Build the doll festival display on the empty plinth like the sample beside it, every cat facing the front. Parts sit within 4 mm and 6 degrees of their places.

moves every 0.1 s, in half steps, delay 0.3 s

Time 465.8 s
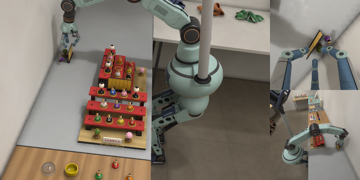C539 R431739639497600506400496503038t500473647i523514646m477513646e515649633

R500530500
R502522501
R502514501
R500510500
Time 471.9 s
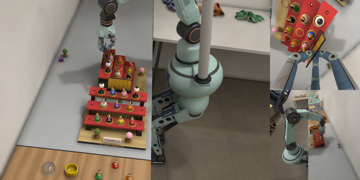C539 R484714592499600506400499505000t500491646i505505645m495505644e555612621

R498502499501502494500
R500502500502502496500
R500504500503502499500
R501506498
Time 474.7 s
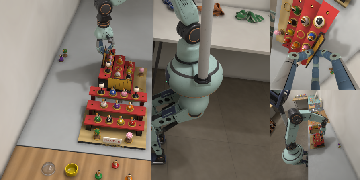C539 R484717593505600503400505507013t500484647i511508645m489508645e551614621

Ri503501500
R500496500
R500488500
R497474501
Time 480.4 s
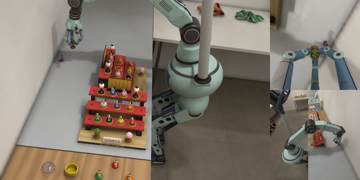C539 R442728627492600498402493517024t500480646i517510646m483510646e528632630

R592426438499494497500
R593426440501494498500
R596434439501494498500
R600444436499494497500
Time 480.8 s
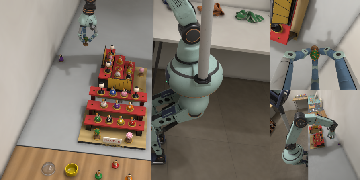C539 R463712613493600497401493512024t500480646i517510646m483510646e547616627

R605470434499492497500
R608504436499492497500
R608534438499494497500m511492494
R606554441501494498500
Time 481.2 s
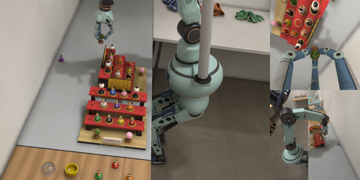C539 R484701600493600497401493507024t500480646i517510646m483510646e566607627

R600564445501494498500
R599568447499492497500
R598570449498492499500
R595576452498494499500
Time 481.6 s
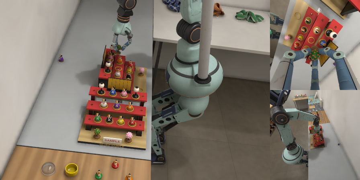C539 R507711587493600498400493503024t500480646i517510646m483509646e574605629

R583582460499496497500
R564586467499496497500
R545582476
R528572486498498499500
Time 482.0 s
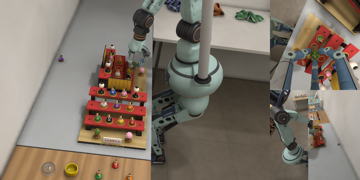C539 R527728576493600497400493498024t500480646i517510646m483509646e573605625

R516556494
R508540497
R503524499
R500512500
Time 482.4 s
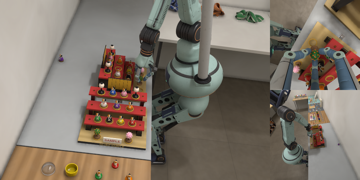C539 R534743573494600497400494496024t500480646i517510646m483509646e564609616

hold
hold
R500500500
hold
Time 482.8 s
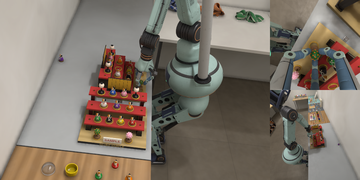C539 R535747573494600496400494496024t500480646i517510646m483509646e562610613

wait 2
R503506497
R506512496
R504512495501498498500t500510495i489493495
R503510497
R500508500498500499500
R498508504
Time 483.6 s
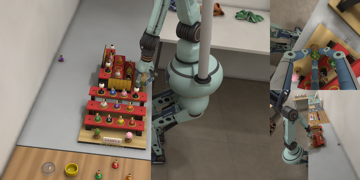C539 R535749572495600496400495496024t500480646i517510646m483509646e561611612

R499508502
R500506500
hold
hold
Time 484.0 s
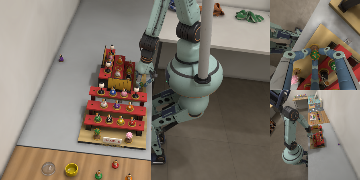C539 R535751572495600496400495496024t500480646i517510646m483510646e560612611

Rt500508497i492495496m508494496
Rt500503499i497498499m503498499
Rt500499500i501501500m499501500
Rt500497500i503502500m497502500
Rt500496500i504502500m496502500
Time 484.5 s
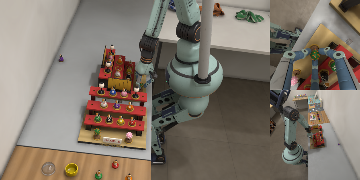C539 R535751572495600496400495496024t500479646i518510646m483510646e560612611

hold
Ri502501500m497502500
Rt500498500i502501500
R500498500i501501500m498501500
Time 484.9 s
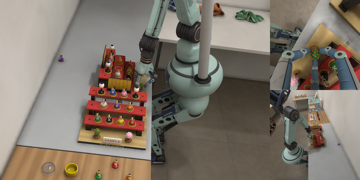C539 R535751572495600496400495496033t500475646i522512646m479512646e560612611

R500488500
R500474500
R498456499
R493438501
R476422511503500499500
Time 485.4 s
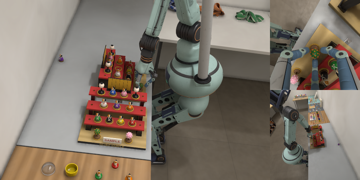C539 R535748572495600496400495496037t500474646i523513646m477513646e562611613

R452412521504502500500
R426414531506504501500
R405420537508504501500
R397426542510502502500
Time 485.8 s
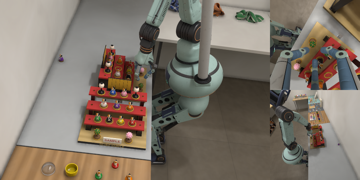C539 R532734574495600497400495496037t500473646i523513646m477513646e568607620

R393428545509502504500
R394432548509504504500
R389438550509504504500
R382460551509504504500
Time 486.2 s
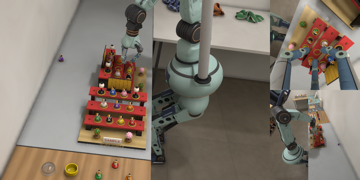C539 R509715584494600503400494498037t500473646i523513646m477513646e571605626

R378484556511504505500
R374508559512504503500
R377526558511504505500
R384548556511504505500
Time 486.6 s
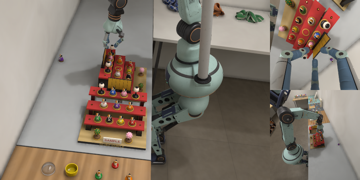C539 R484705596492599509400492501037t500473646i523513646m477513646e562609624

R389564554511504505500
R392574553508504506500
R391576555508504506500
R393576556508504506500
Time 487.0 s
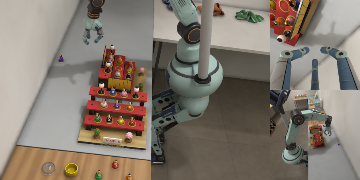C539 R459713608491598516400491503037t500474646i523513646m477513646e542620621

R396576553508502506500
R404570550508502506500
R415566546508502506500
R435562535507502505500
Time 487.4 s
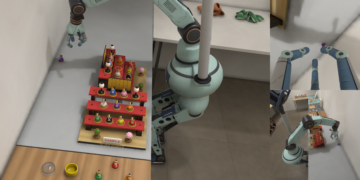C539 R437728620489597522401488505037t500474646i523513646m477513646e524638621

R458558521
R477548512
R489534506
R497520501502500501500
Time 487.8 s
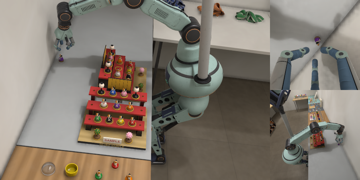C539 R423741628488596526401486506037t500473646i523513646m477513646e513656622

R500512500
R498506499
hold
hold
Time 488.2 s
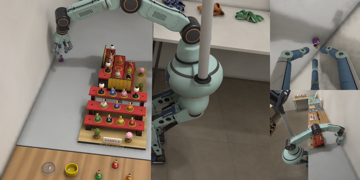C539 R421746629488596527401486506037t500473646i523513646m477513646e511659622

hold
R498508499499502502500t500501500i498499499m503499499
R496518498t500505499i493496498m507496498
R496530498t500501500i498499500m502499500
R498536499t500505499i494497498m506496498
